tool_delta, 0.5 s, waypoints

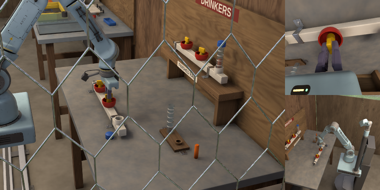R -133 694 1411, 0 100 0, -39 0 92, 9. Base. Camera 787, 1 44 90, 100 -1 0

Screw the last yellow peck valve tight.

R497497502500500619496 B500500500
